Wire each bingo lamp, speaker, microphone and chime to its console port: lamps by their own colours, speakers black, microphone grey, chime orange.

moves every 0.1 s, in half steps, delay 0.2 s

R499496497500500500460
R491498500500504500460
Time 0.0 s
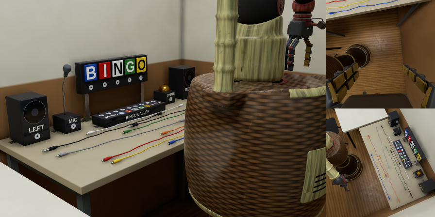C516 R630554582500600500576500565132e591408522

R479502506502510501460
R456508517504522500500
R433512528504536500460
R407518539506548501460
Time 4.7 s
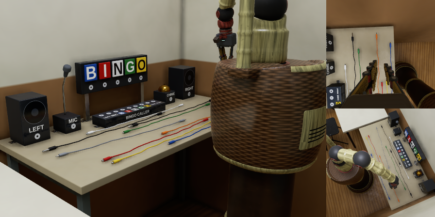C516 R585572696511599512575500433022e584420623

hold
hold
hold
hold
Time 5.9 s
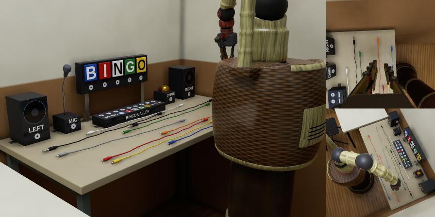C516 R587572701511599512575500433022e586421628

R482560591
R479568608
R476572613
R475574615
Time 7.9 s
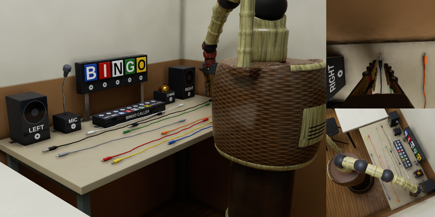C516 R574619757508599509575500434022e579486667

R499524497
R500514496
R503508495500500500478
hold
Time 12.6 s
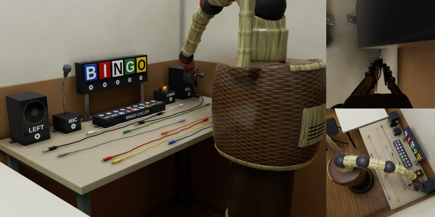C516 R553623766527586542557450566012e559491662

R476492513512498495500
R476492513511498496500
R472490516510496498500
R475490515510496498500
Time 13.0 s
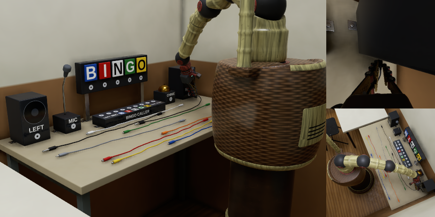C516 R550623769530583546555445563012e557495661

R472488517
R469488518508494502500
R471488519509494500500
R476488513509496500500
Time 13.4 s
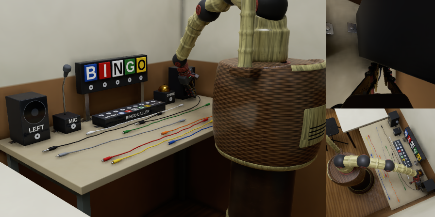C516 R548623770533581549553441561013e554499660

R481488506506496501500
hold
hold
R479486507497496512500
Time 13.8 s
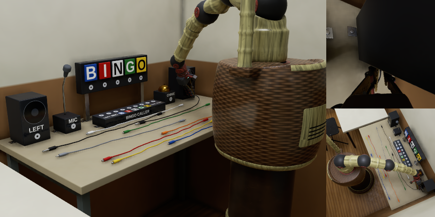C516 R547623771535578552551438559012e553502660

R478486509489494517500
R478486509489494519500
R478486509494496513500
R478486505505498503500
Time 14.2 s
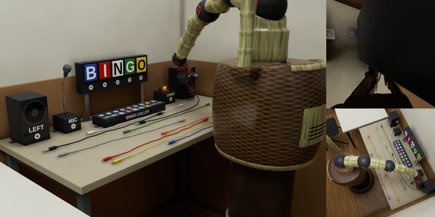C516 R546623772529584547554445564012e554500661

R478488505516496494500
R476488504517496493500
R476488504512494497500
R478486505501494507500
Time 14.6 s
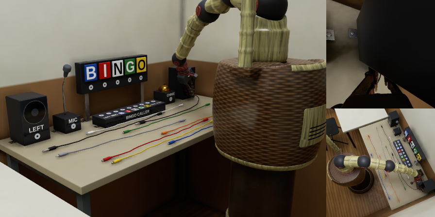C516 R546623772532581549553442561012e554500661

R479486506493494514500
R479486506497496512500
R478486505506496501500
R476488504513496495500
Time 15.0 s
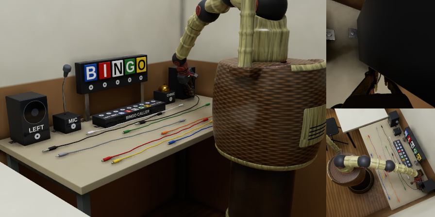C516 R546623772530583547554445563012e554500661

R476488504512496497500
hold
R478486505503494504500
R478486505503494504500
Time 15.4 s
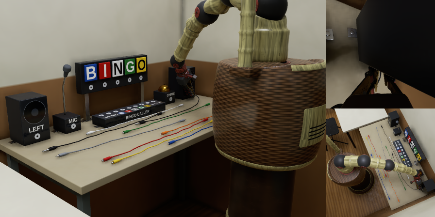C516 R546623772534578552552438559012e553502660

hold
hold
R488490501501498503500
R496494498500500500500
R502496496498500499500
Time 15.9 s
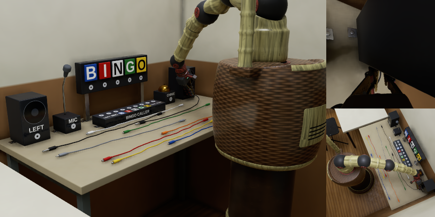C516 R546623772534578552551438559012e552502660

R503496495498500499500
R504496493
hold
hold
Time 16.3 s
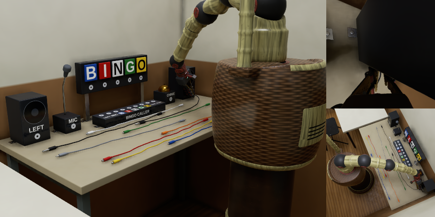C516 R546623772535578551551438560012e552502660

R504496493498500499510
hold
hold
hold
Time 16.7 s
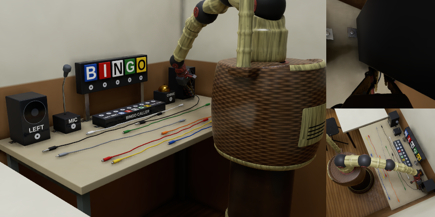C516 R546623772535578551551438560012e553501660

hold
hold
hold
R499496497
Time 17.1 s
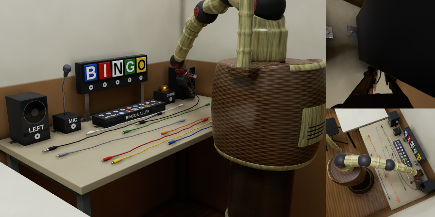C516 R547623771535579551551438560017e553501660

hold
hold
hold
hold
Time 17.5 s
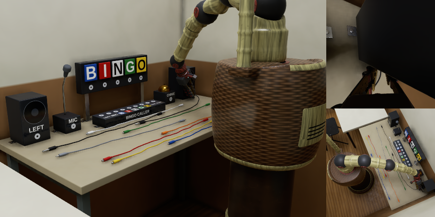C516 R547623771535579550551438560022e553501660

hold
hold
R500494496
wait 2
R500488491
R499480484
R499466470497500501500
R502456454494500499500
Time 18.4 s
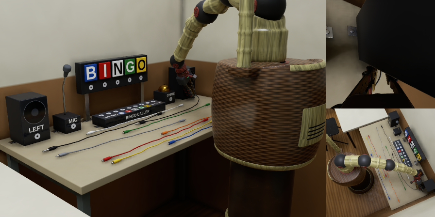C516 R547623771535579551551438560022e553501660

R506442438487498498500
R503442421484496497500
R491448409479492497500
R474460398478490496500
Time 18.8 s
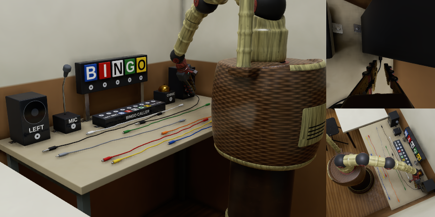C516 R547615763535581548550441563022e552487658

R449474395478488496500
R428488392478484496500
R415494392479482498500
R413494391480480499500
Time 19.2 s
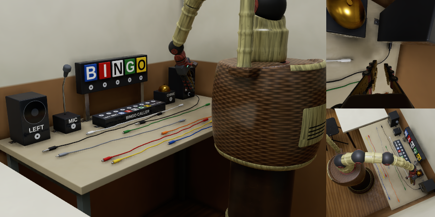C516 R542607743534586539544449574022e549469652

R413494391481480498500
R413496391481478498500
R410498392482478500500
R410498392482478500500
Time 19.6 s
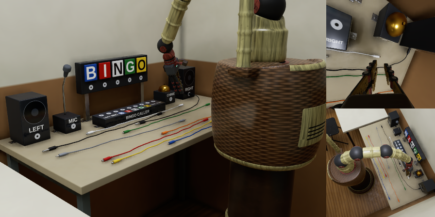C516 R526606724530589533533458584022e539461643

R412498393482478500500
R412496393484476501500
R412496393486476502500
R412496393486476502500
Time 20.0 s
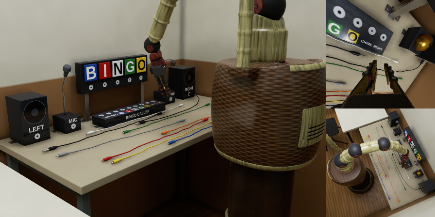C516 R505606700526593526517469594022e529457634

R414496394486476502500
R413496395486474502500
R411496395486474502500
R411496395485474504500
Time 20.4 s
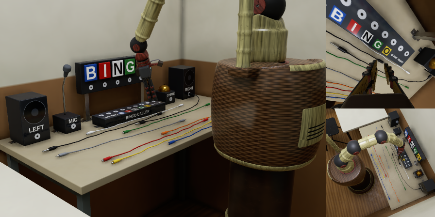C516 R487605678522595522500478597022e519454623

R414496394487476505500
R414496394487476505500
R414496394488474505500
R412496393488474505500
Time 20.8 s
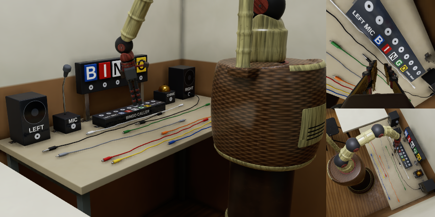C516 R469605656517597517483486597022e511453611

R412496393488476507500
R411494395488476507500
R413496395488476507500
R414496394488476507500
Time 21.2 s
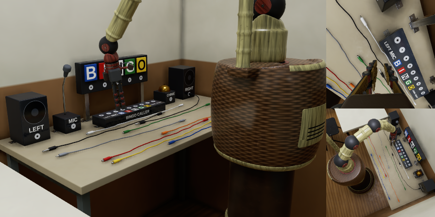C516 R450605634512599512466492594022e503454599

R412496393488476510500
R412494393488476512500
R412494393488478512500
R411494395488478512500
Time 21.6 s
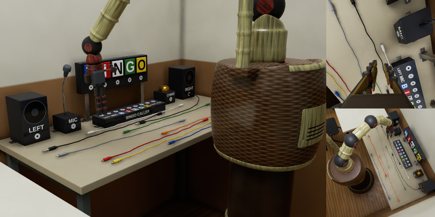C516 R432605613506600506451497587022e497457588

R412496393489478513500
R414500394489478513500
R418508400489478514500
R425520408488480512500
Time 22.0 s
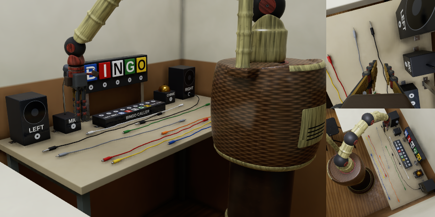C516 R414605591498600499438499578022e491462578

R436530422488484510500
R451534436491488509500
R469530458492492507500
R482520473495494506500
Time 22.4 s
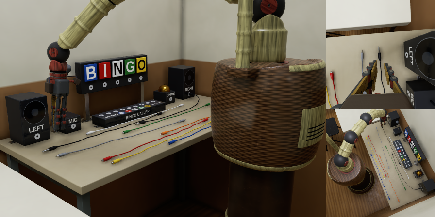C516 R397609572492599491428500569022e486474570

hold
R500500496
R503496499
hold
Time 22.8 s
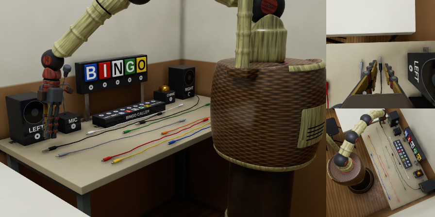C516 R392614566489599488425500566022e484481568

hold
hold
R504496502
R505496504
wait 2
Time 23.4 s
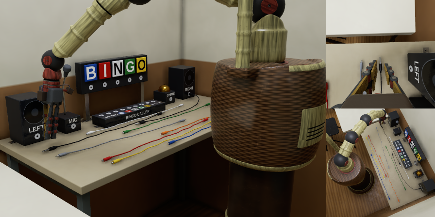C516 R392614566489599487425500566022e484481568

hold
R513508506502500496500
R520522514504500495500
R523538520507502495500
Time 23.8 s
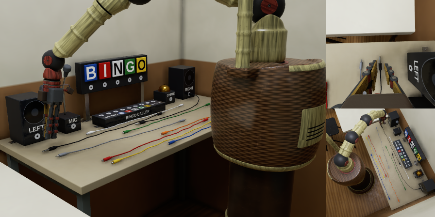C516 R392614566489599488425500566022e484481569

R522544519507502495500
R518544513504502495500
R509536504
R504524500502500501500
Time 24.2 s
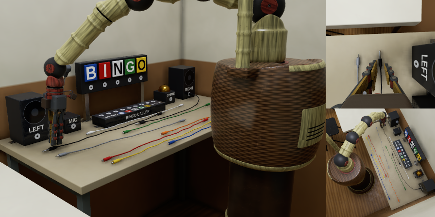C516 R397623570494599492425501566022e484486569

R505516498
R504510500500500500477
hold
hold
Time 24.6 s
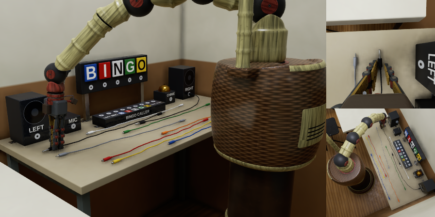C516 R397627570494600493425500567022e483491569

hold
hold
hold
R501508503
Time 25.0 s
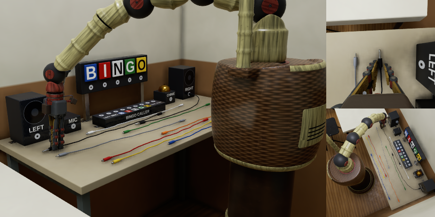C516 R397627570495600492425502567018e483493569

hold
hold
hold
hold
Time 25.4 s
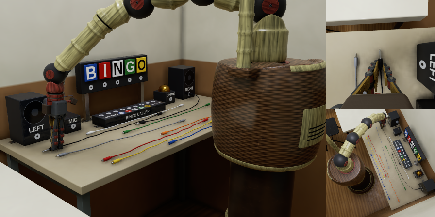C516 R397627570495600492426502567012e483493569

hold
R504498502
R504486502
R505466498498504504500
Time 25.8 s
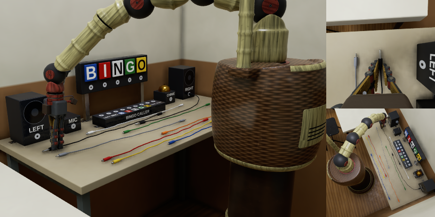C516 R397627570495600492426502567012e483493569

R512444493495512502500
R522428482489530499500
R534432472481546498500
R536446467472564498500
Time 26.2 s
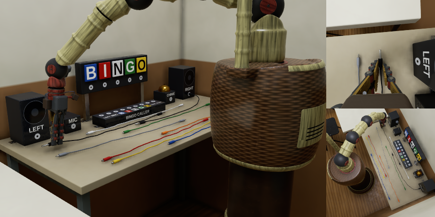C516 R398621570493599490430502571012e484485569

R533462469466578497500
R515484483462588497500
R495500502460592496500
R473520523460594496500
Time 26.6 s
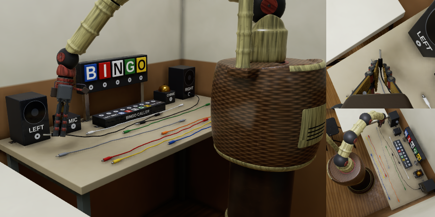C516 R404611563486596476471519594012e488470571

R455530538461590499500
R449538544467578499500
R450536547473566500500e486570533
R456528541481546502500e485562526
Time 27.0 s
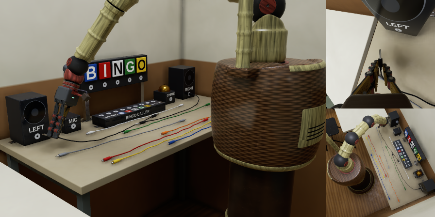C516 R397616568469589466533544584012e489474578

R464520533488528501500
R475512524495514502500
R486504515
R496500507
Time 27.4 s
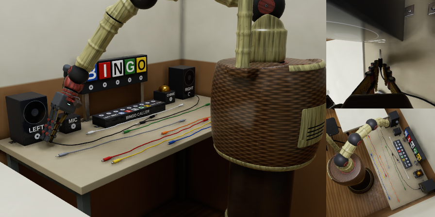C516 R388622576460585466555552565012e487485584

hold
hold
R502494505
R499494511
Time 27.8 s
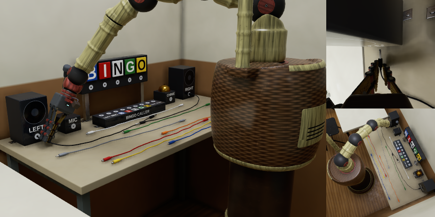C516 R387623577458584466555553564012e487487585

R496494513
R491496514
R488494516498500504500
R487494518495502506500
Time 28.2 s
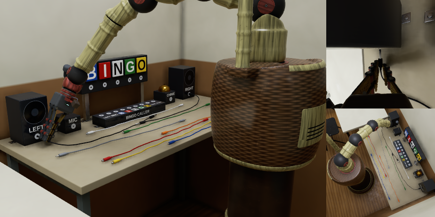C516 R386623580459584466555553564012e487488586

R486494520494504508500
R486492524496504509500
R485492526497504510500
R485490526498506508500
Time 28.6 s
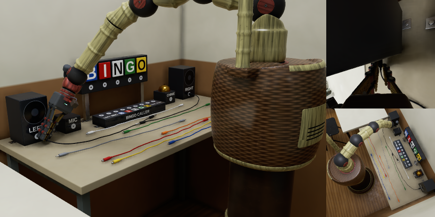C516 R382623582456581463553557562012e487492588

R482490527501506507500
R479490530501506507500
R484490528501506507500
R489488522499506506500
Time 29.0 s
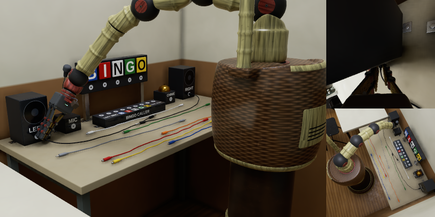C516 R381623584453578460551561560012e488496591

hold
hold
R499492511501504503500
R503496504500502500500
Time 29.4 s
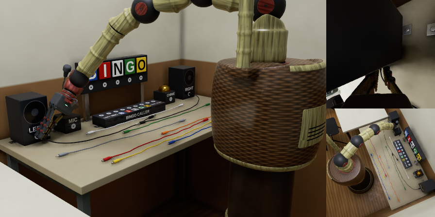C516 R380623585451577458550564559012e488498592

R505498498
R506498496499500497500
R508500497
hold
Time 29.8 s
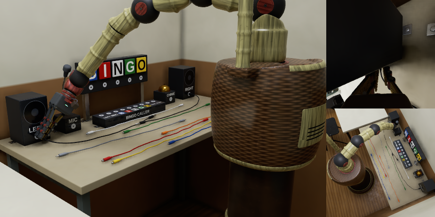C516 R380623585451576458550564558012e488498592

hold
R508500497501500498510
hold
hold
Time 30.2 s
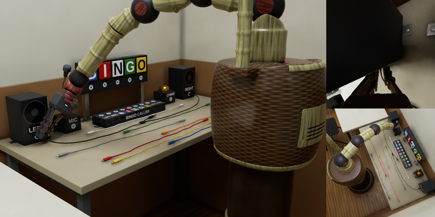C516 R380623585451576457550564558012e488498592

hold
hold
hold
hold
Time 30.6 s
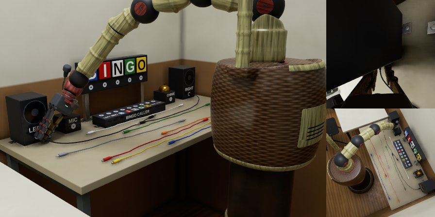C516 R380624584452577457550564559022e488498592

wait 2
R508488502
R514480503
R529466501500502496500
R546456498498506490500
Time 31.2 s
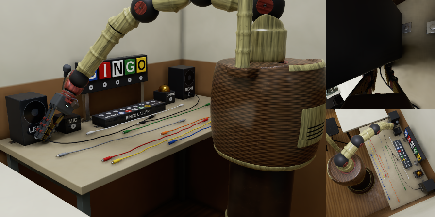C516 R381623585452577457550564559022e488497592

R563444498499510484500
R579440503500512478500
R589444514501516471500
R597458534500522469500
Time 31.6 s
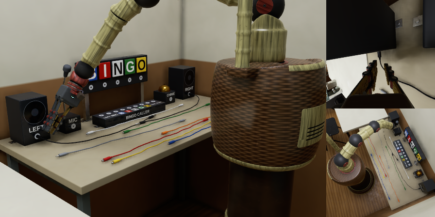C516 R391614585456580460558560555022e490483592

R599474557501526470500
R599486579503530470500
R599492593503532470500
R598494596504534473500
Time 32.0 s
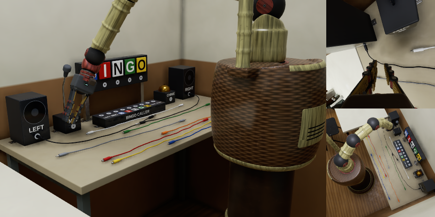C516 R410607594467588467577546544022e495465594

R598492596508536475500
R600494596508536475500
R599494597509538478500
R599496597508538479500
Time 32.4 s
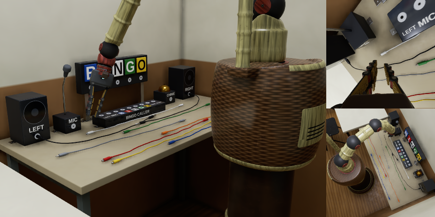C516 R430606614476594477593529524022e501456602

R599494599510538480500
R599494599511538481500
R599494599511538481500
R598494596512540484500
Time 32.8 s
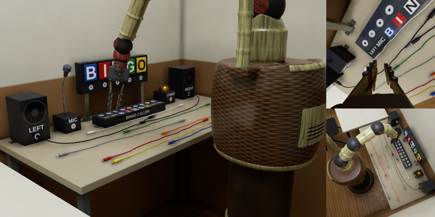C516 R449606634485598487599515499022e508450611

R597494598514540485500
R598498596513540486500
R593510592513538486500
R588522585513536486500
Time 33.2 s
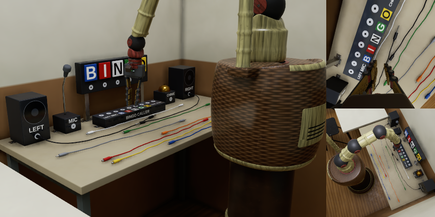C516 R469605654493600499596506473022e516446620

R572532571511530487500
R556534558510524489500
R539528539508518493500
R524520523505512494500
